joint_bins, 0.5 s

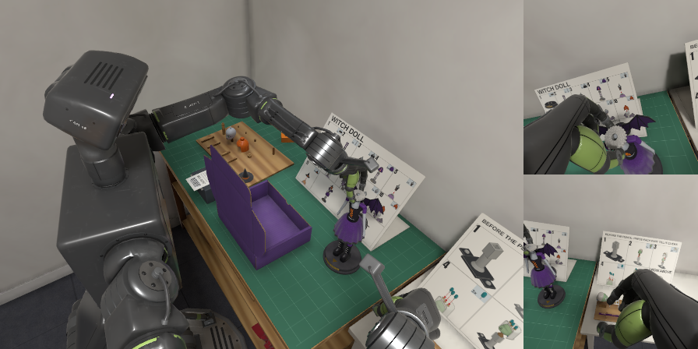R joints 50 83 -33 107 99 -62 31, 463 -343 344, 1 48 -87, 100 0 1, 17, tips 15 24 124, 16 69 126, 6 43 75, -10 40 66, -21 39 60. L joints 101 6 -96 79 61 -86 111, 589 -35 300, 15 -20 -97, -84 -54 -2, 20, tips 15 -23 124, 16 -70 125, 7 -45 63, -11 -42 56, -22 -42 51. Torso joints 459. Base. Camera 142 -552 954, 24 70 -68, 94 -33 -1

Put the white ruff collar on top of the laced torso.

128 128 128 128 128 128 128 44 128 128 128 128 128 128 128 128 128 128 128 128 128 128 128 125 127 128 125 128 129 126 12 128 128 128 128 128 128 128 128 128 128 128 128 128 128 128 128 128 128 128
